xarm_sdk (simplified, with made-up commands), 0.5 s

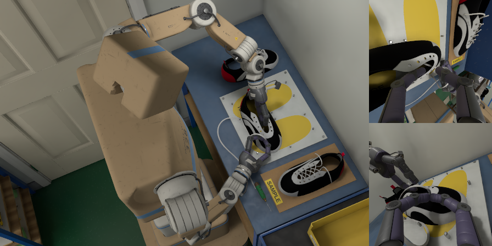R 392 -15 59, 82 56 -6, 42 -68 -59, 0, tips 0 -8 131, 0 5 132. L 414 45 89, -7 -58 -81, -2 -81 59, 20, tips 0 18 146, 0 -18 146. Base. Camera 51 -580 1660, 5 43 -90, 92 -37 -12
right.set_servo_cartesian([392.0, -14.8, 59.3, -95.9, -53.4, -50.9])
right.set_gripper_position(0)
right.move_thumb(0.0, -8.3, 131.1)
right.move_index(0.0, 5.0, 132.2)
left.set_servo_cartesian([413.8, 44.8, 89.1, 144.0, 2.6, -3.4])
left.set_gripper_position(132)
left.move_thumb(0.0, 18.4, 146.3)
left.move_index(0.0, -17.8, 146.5)
base.move(0.0, 0.0, 0.0)

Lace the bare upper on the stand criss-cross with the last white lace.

right.set_servo_cartesian([391.9, -14.3, 59.4, -95.7, -53.4, -51.1])
right.move_thumb(0.0, -1.6, 126.9)
right.move_index(0.0, -5.7, 125.6)
left.set_servo_cartesian([408.9, 40.7, 48.6, 133.4, 7.2, 8.6])
left.set_gripper_position(133)
left.move_index(0.0, -17.9, 146.4)
base.move(0.1, 0.0, 0.0)
